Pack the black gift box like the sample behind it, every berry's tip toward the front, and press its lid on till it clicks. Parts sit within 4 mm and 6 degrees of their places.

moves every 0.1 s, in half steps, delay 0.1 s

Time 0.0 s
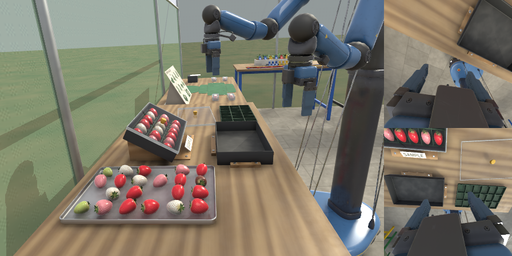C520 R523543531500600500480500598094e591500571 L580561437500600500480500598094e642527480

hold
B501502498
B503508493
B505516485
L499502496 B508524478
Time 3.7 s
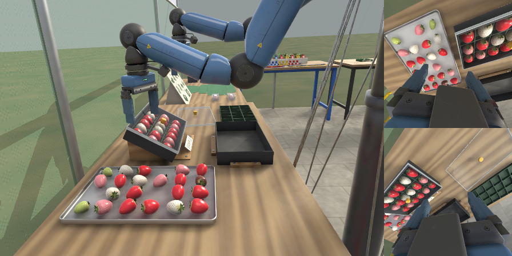C520 R489543542500600500555500584094e565500524 L463561436500600500554500584094e538527423

R528522515500494500481 L525518482500500500460
R551540526500488500500 L546526468500500500460
R571556536500484500500 L567526459
R589566544500482500500 L584524453500500500460
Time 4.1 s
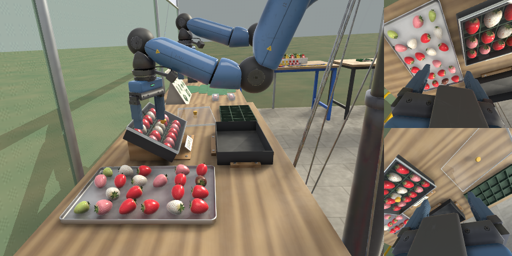C520 R497550547500600500549500587094e570506525 L471566431500600500555500584078e545530421

R601570552500480500500 L590520452500500500468
R604572556500478500500 L592514450
R601574554500478500500 L590508450
R601574552500478500500 L582504454
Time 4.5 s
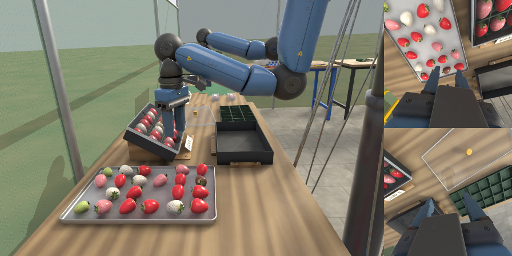C520 R519566559499600500534501594075e588520526 L491569420500600501555500584039e564535417

R599574553502478500500 L573502458
R599574555502478498500 L555502468
R599572553500478498500 L533500481
R592568548500480500500 L514500491
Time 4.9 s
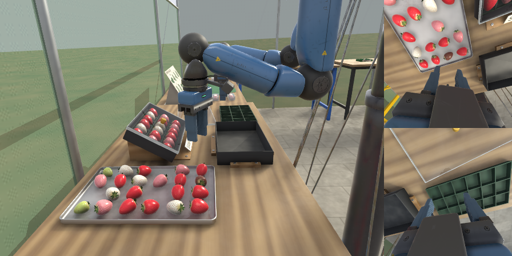C520 R541582570500600499518501598075e606528526 L505570412500600501555500584039e580535417

R578562541502484500500
R555544529502488500500
R532528518500492500500
R514512507
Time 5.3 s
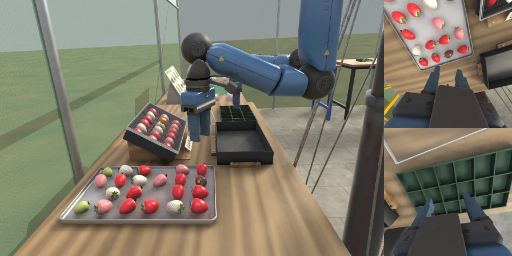C520 R557594579500600499506501600075e615532525 L506570411500600500555500584039e582535417

hold
hold
hold
hold
R500516500
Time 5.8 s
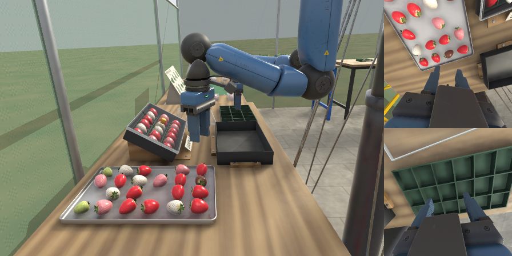C520 R558595579500600499505501600075e616532525 L506570411500600500555500584039e582535417

R498532500
R498536500502500500500
R500536500
R500530500
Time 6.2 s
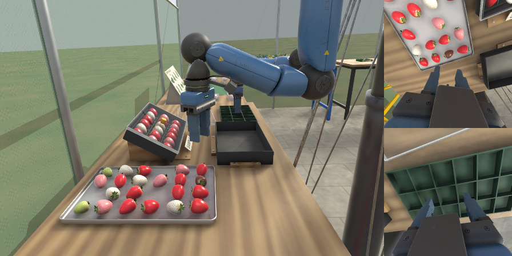C520 R558601579500600500505500600075e615531525 L506570411500600500555500584039e582535417

R500522500
R500514500
R500508500500500500497
R500504500
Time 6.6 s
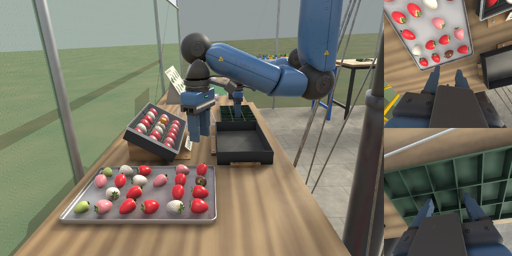C520 R558607579500600500505500600075e615531526 L506570411500600500555500584039e582535417

hold
hold
hold
R500500500500500500497
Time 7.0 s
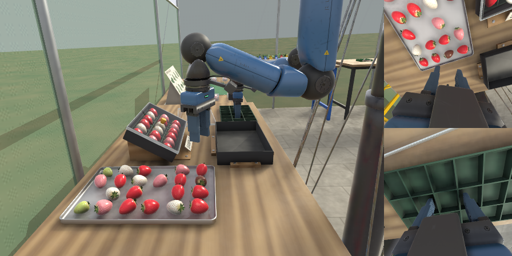C520 R557607579500600500505500600072e615531526 L506570411500600500555500584039e582535417

hold
R500498500500500500497
hold
R502500500500500500497
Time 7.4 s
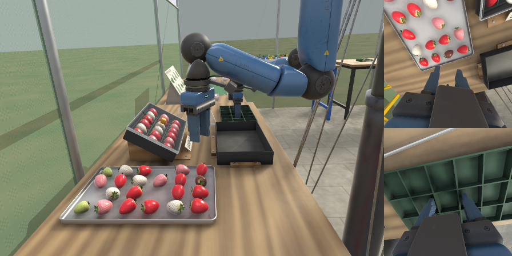C520 R557607579500600500505500600066e615531526 L506570411500600500555500584039e582535417

hold
R500500500500500500497
hold
R500498500500500500497
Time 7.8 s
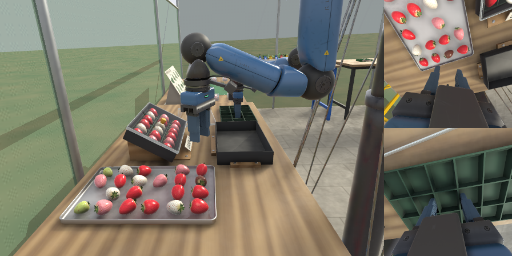C520 R558607579500600500505500600060e615531526 L506570411500600500555500584039e582535417

hold
R500500500
R500498500
R500486500
R500470500
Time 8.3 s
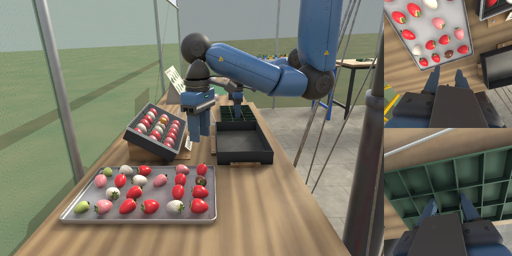C520 R558607579500600500506500600059e615531526 L506570411500600500555500584039e582535417

R500448500
R499434496
R498440482
R496456462
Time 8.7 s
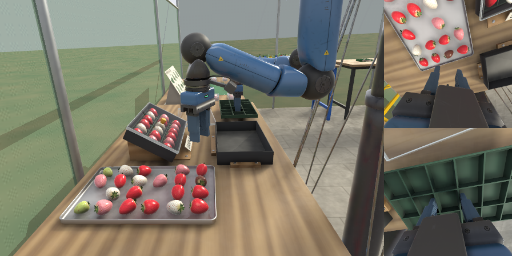C520 R557596579500600500506500600059e616532524 L506570411500600500555500584039e582535417

R492478432
R490494404
R488500386
R486500376
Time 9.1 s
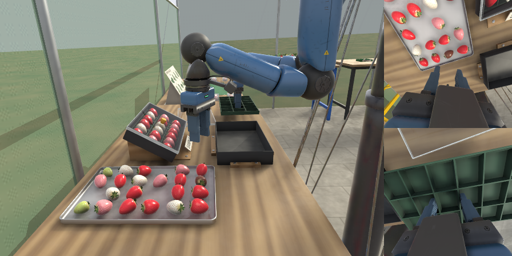C520 R556591564500600500505500600059e620534517 L506570411500600500555500584039e582535417

R486500374
R484500377
R484500377
R486500374
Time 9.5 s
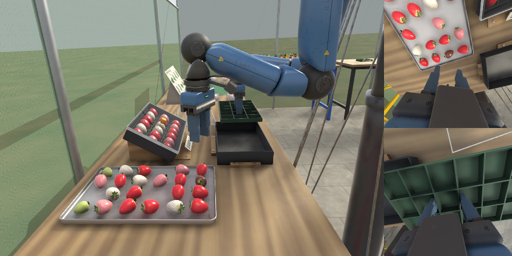C520 R553590537500600501506499600059e627535509 L506570411500600500555500584039e582535417

R484500375
R484500375
R484500375
R484500375
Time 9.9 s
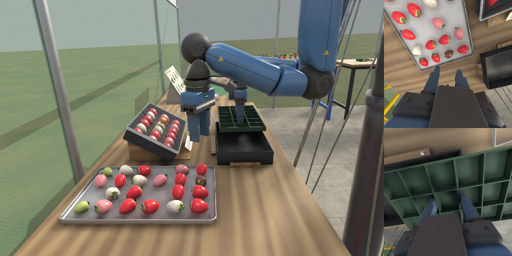C520 R549590509500600501506499600059e629535507 L506570411500600500555500584039e582535417

R485502382
R486504397
R490506424
R492508455
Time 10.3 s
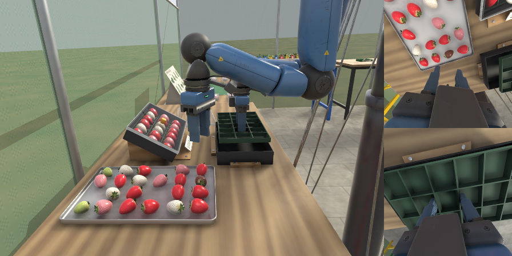C520 R546591484500600501505499600059e624535504 L506570411500600500555500584039e582535417

R496506480
R499500494
hold
hold
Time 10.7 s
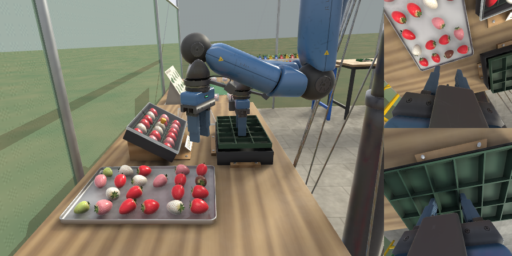C520 R545592478500600500505500600059e621534502 L506570411500600500555500584039e582535417

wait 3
R500500500
hold
hold
R500504500
R500510500
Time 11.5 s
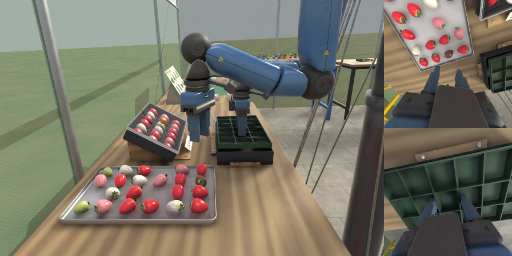C520 R545592478500600500505500600059e621534502 L506570411500600500555500584039e582535417

R502516500
R502520502
R500526502
R500530500
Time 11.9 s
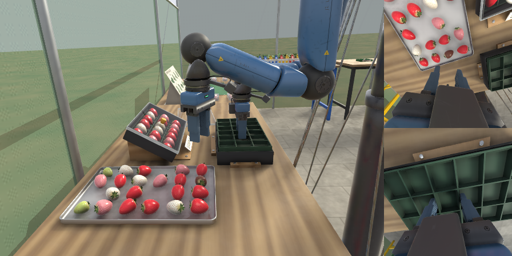C520 R546596478500600500505500600059e622534502 L506570411500600500555500584039e582535417

R500534500
R500534500
R500526500
R500518500500500500512
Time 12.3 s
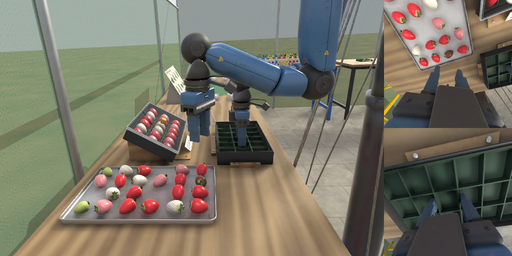C520 R546603478500600500505500600059e621534502 L506570411500600500555500584039e582535417

R500510500
hold
hold
hold
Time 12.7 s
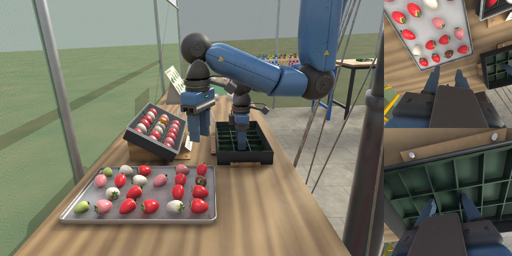C520 R545606478500600500505500600071e620534502 L506570411500600500555500584039e582535417

hold
R502496500
R500486500
R500472500
R500450500
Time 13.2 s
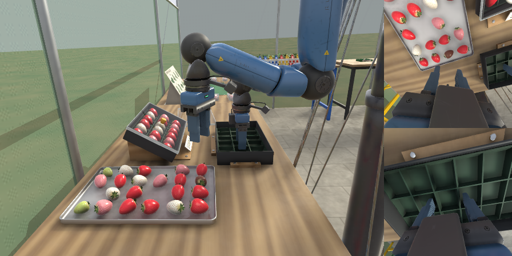C520 R546605478500600500505500600071e621534502 L506570411500600500555500584039e582535417

R502430502
R508422510500502500500
R518422527500504500500
R534422552500508500500
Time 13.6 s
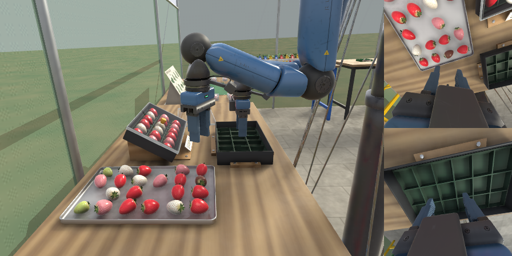C520 R546591479500600500506500600071e623535503 L506570411500600500555500584039e582535417

R551422577500512500500
R565432595500516500500
R571448603502516498500
R571472605502516498500
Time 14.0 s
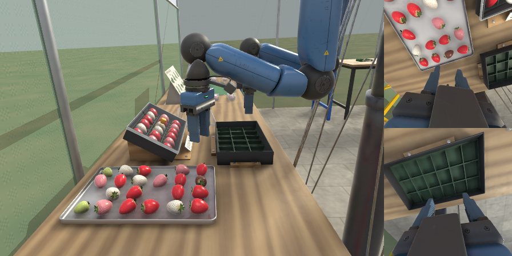C520 R557574494499600499515501599071e634536506 L506570411500600500555500584039e582535417

R571490605502516500500
R571498605502516500500
R570500606502518498500
R570502606502518498500
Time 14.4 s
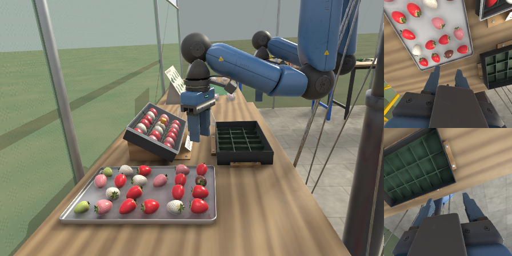C520 R572570517499600499527501596071e648535504 L506570411500600500555500584039e582535417

R570502608502516500500
R570500608502516500500
R572500607502516500500
R572502607504516499500
